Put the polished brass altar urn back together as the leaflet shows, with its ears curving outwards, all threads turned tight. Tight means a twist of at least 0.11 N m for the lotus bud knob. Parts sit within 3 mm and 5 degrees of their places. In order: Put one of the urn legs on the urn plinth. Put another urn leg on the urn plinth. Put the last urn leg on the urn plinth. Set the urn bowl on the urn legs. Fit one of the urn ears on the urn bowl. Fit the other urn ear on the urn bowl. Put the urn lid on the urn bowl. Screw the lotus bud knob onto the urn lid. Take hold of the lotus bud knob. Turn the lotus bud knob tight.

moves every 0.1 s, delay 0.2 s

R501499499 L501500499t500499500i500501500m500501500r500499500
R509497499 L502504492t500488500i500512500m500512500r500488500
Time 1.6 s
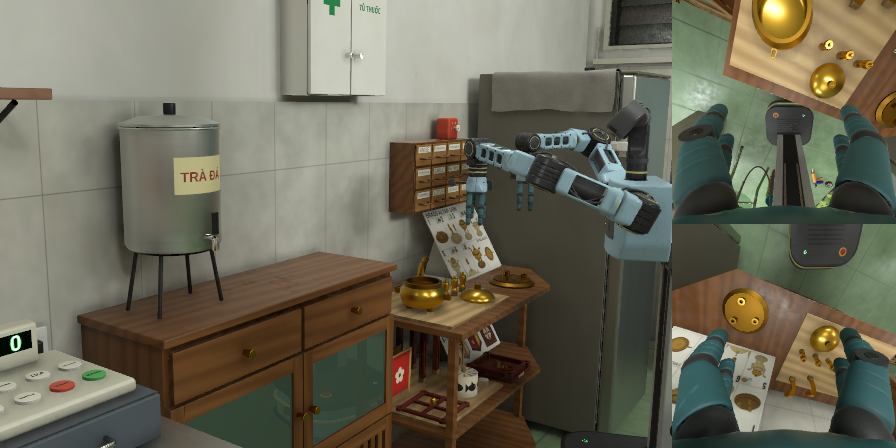C510 R668590880500600500474500403112t519434631i519566631m481566631r481434631e739537910 L612592814500600500526500597111t519566631i519434631m481434631r481566631e647550747

R521494498 L503511480
R537489498 L505520466t500489500i500511500m500511500r500489500
R550485498 L507528453t500489500i500511500m500511500r500489500
R560483498 L508533445500499500500t500489500i500511500m500511500r500489500
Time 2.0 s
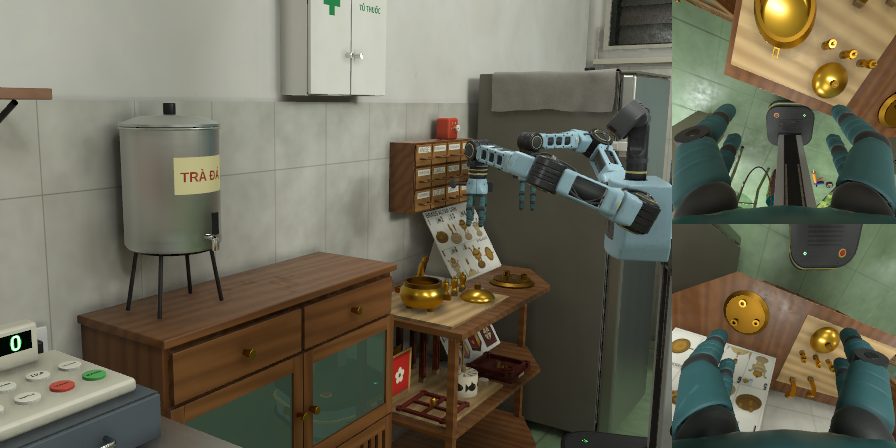C510 R673589880500600500474500403112t519434631i519566631m481566631r481434631e743539911 L612595810500600500526500596093t519554631i519445631m481445631r481555631e646551742

R565482498 L509536440t500489500i500511500m500511500r500489500
R563483498 L509536442t500489500i500511500m500511500r500489500
R555485498 L508534446500499499500t500489500i500511500m500511500r500489500
R547487499e513530506 L507531450t500489500i500511500m500511500r500489500
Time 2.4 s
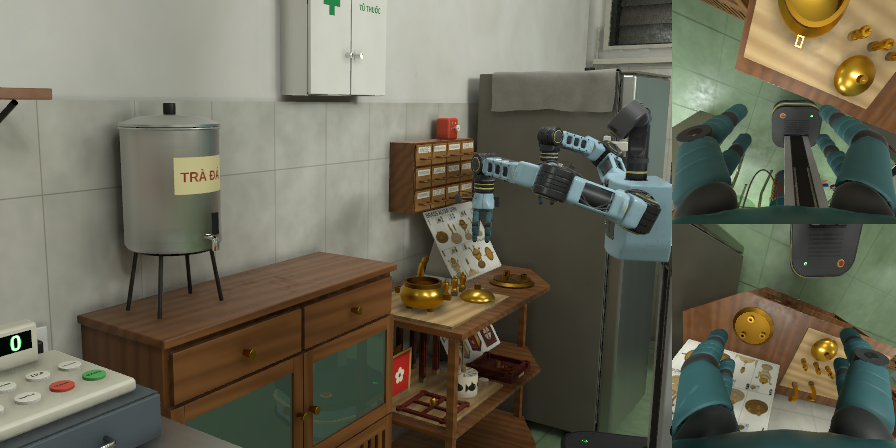C510 R689584879498600499474499404112t519434631i519566631m481566631r481434631e752549915 L614604794499600500526500597070t519542631i519456631m481456631r481544631e646554727

R540489499e520513498 L507530452t500490500i500511500m500511500r500489500
R535490499e529501492 L507530451t500495500i500505500m500505500r500495500
R527493498e527496491 L507527456t500496500i500505500m500505500r500495500
R517496499e519494492 L506523462t500497499i500504499m500504499r500496499
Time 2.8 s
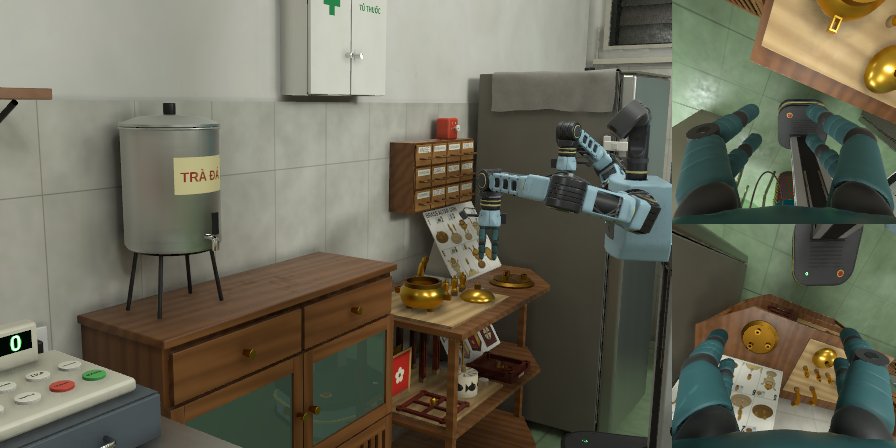C510 R705580879499600500474500403112t519434631i519566631m481566631r481434631e760562918 L616615777500600500525500597044t519529632i519469632m481469632r481531632e651561708

L504515475t500491498i500513497m500513497r500487497
L502508486t500500499i500503500m500503500r500497500
Lt500502500
L501501498500499500500t500504501i500496501m500496501
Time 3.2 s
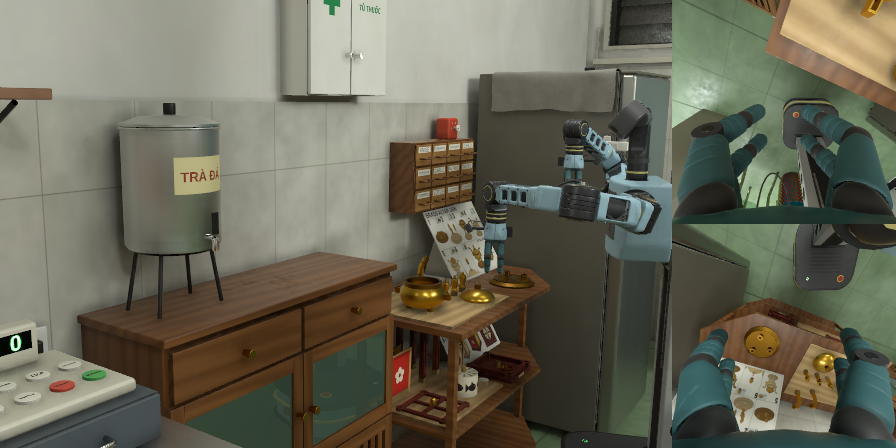C510 R709579879500600500474500403112t519434631i519566631m481566631r481434631e764561916 L617621767500600500525500597030t519523630i519477630m481477630r481523630e655564700

hold
hold
Lr500501500
hold
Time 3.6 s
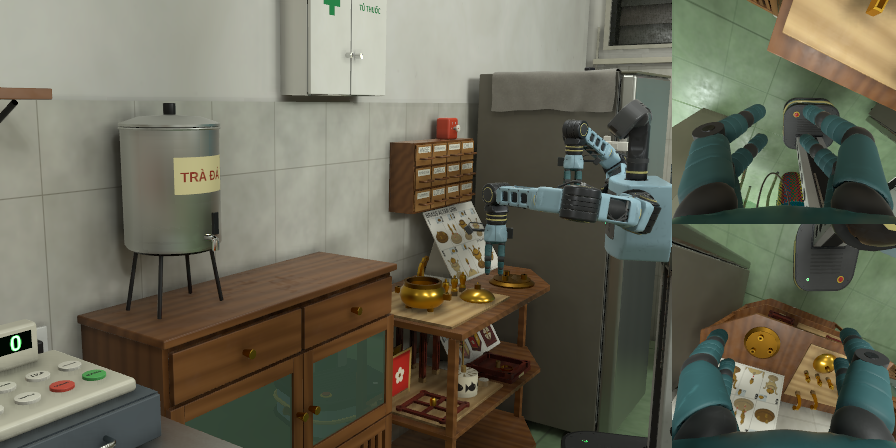C510 R709579879500600500474500403112t519434631i519566631m481566631r481434631e764560916 L617622767500600500524500597038t519527631i519473631m481473631r481527631e655564700

hold
R502499499
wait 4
B500501497
B502504485
B504510467
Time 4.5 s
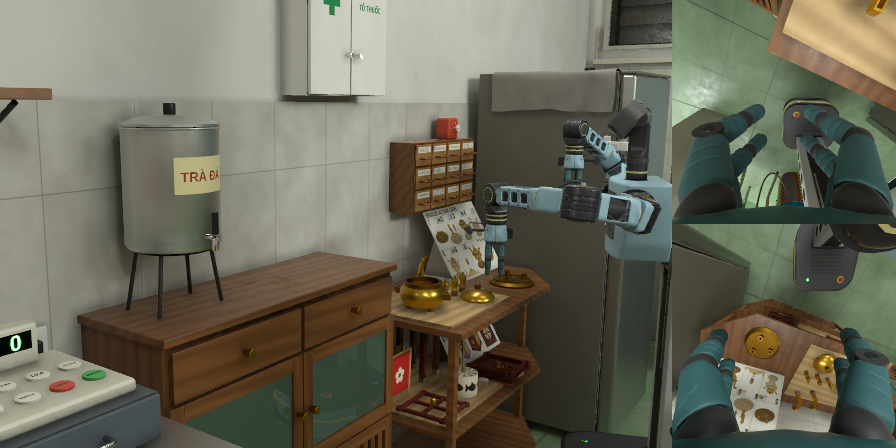C510 R709578879500600500474500403112t519434631i519566631m481566631r481434631e765560916 L617622767500600500524500597038t519527631i519473631m481473631r481527631e655564700

B506515450
B507517441
B507517439
B506516446
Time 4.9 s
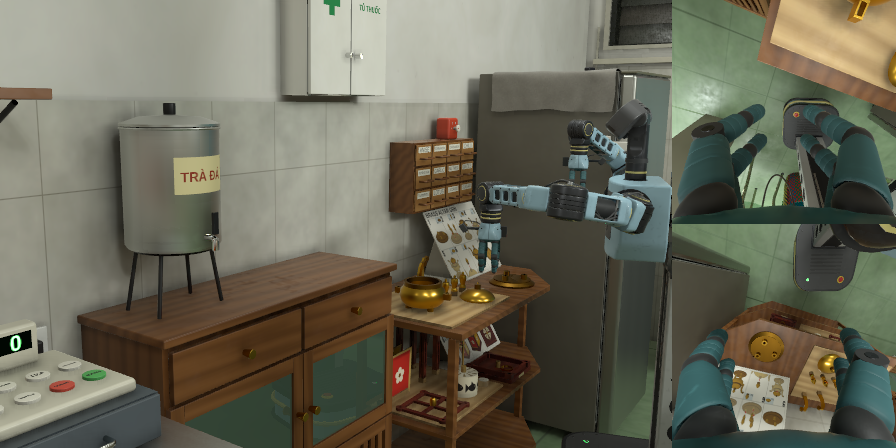C510 R716578878500600500464500407112t519434631i519566631m481566631r481434631e777560907 L612622777500600500534500594038t519527631i519473631m481473631r481527631e640564708

B505512459
B503506478
L501499500 B501502489
B502500487
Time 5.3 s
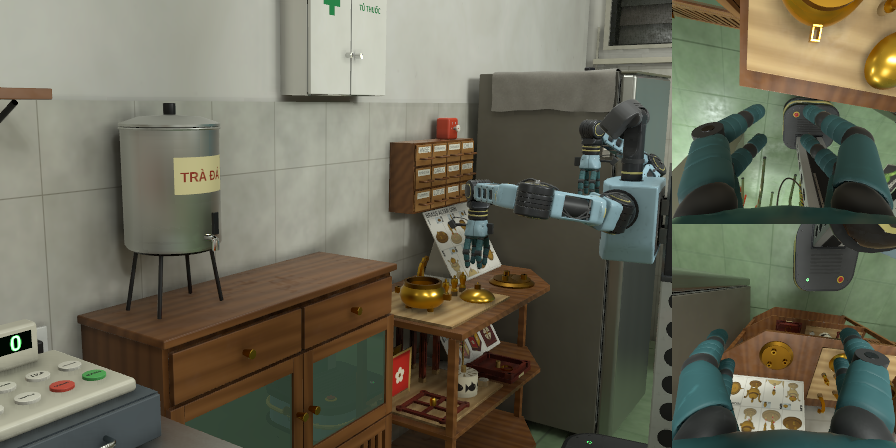C510 R724578875500600500451500413112t519434631i519566631m481566631r481434631e787560898 L607622790500600500547500588038t519527631i519473631m481473631r481527631e627564716

B504500475
B507500461
B509501449
B510501440
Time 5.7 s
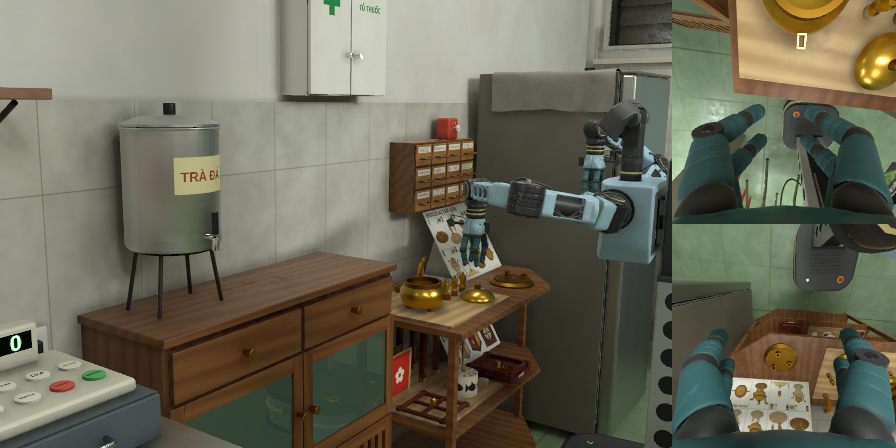C510 R728578877500600500446500416112t519434631i519566631m481566631r481434631e794560895 L607622797500600500552500585038t519527631i519473631m481473631r481527631e621564725

B511501432
B513501426
B513501422
B513501421
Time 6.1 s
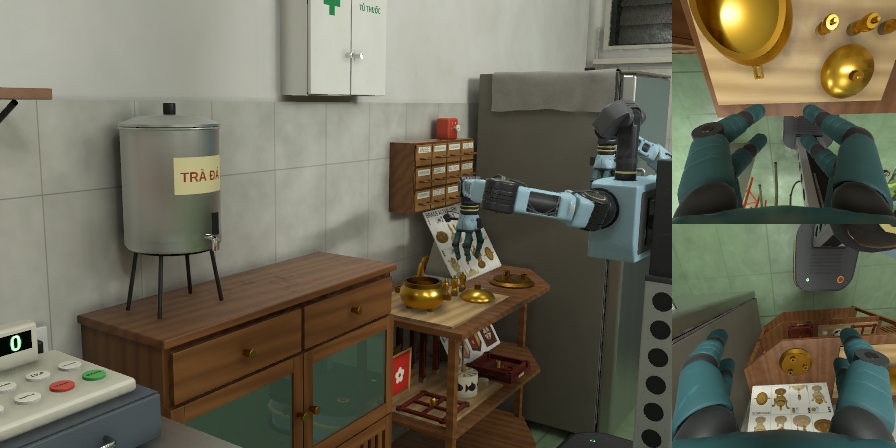C510 R741578878500600500432500427112t519434631i519566631m481566631r481434631e810560884 L607622822500600500567500575038t519527631i519473631m481473631r481527631e608564750

R501500499 B513501421
B513501424
B512501430
B511501438
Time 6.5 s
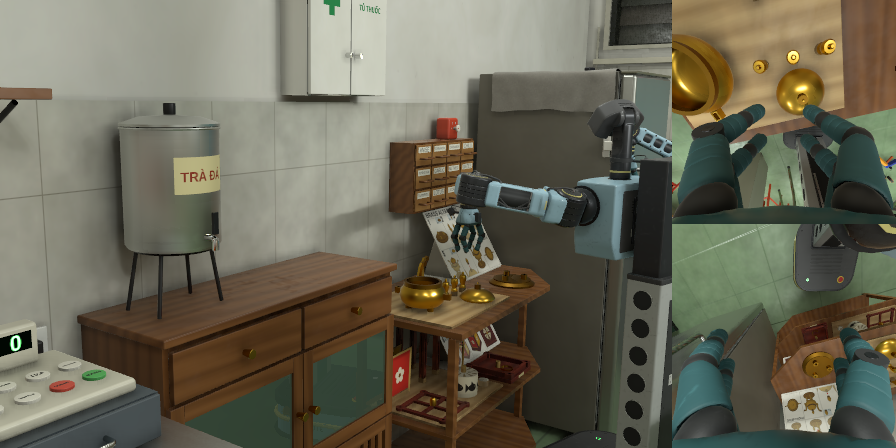C510 R758578877500600500417500445112t519434631i519566631m481566631r481434631e826561866 L615622853500600500582500557038t519527631i519473631m481473631r481527631e599564782

B509501447
B507500458
B505500470
B503500483
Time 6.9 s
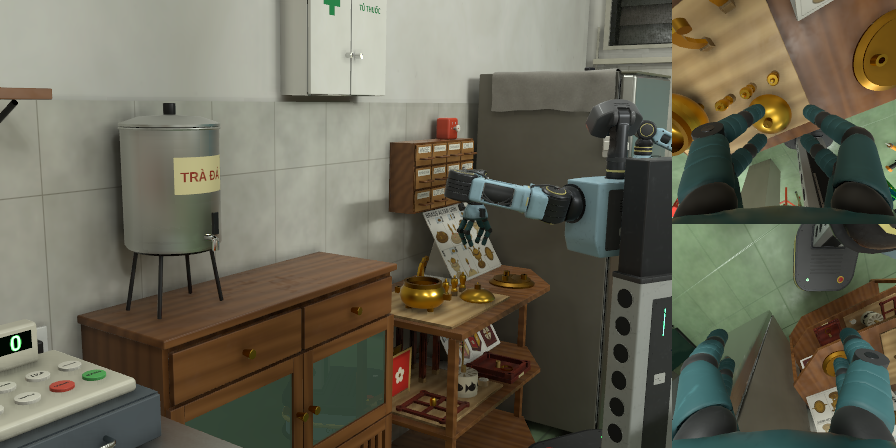C510 R770579874500600500408500460112t519434631i519566631m481566631r481434631e834561853 L625622875500600500591500542038t519527631i519473631m481473631r481527631e597564805

hold
hold
hold
hold
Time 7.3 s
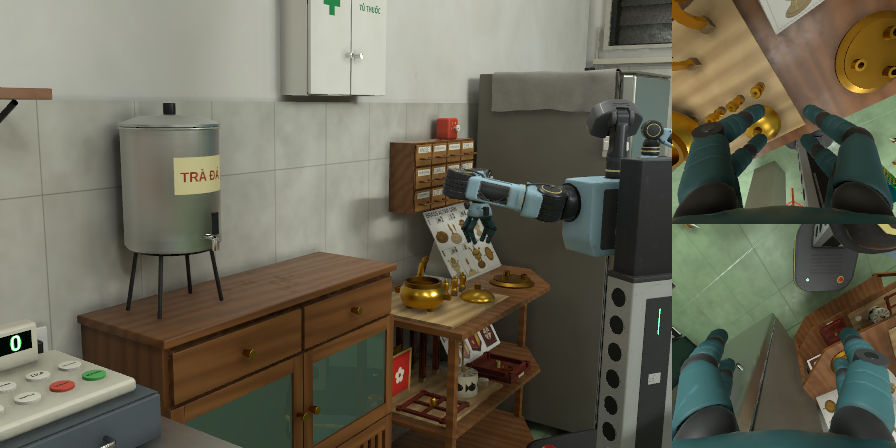C510 R773578872500600500407500464112t519434631i519566631m481566631r481434631e836561850 L628622880500600500592500538038t519527631i519473631m481473631r481527631e597564810

hold
L494508494500496500500
L487518488500491500500
L480529483500486500500
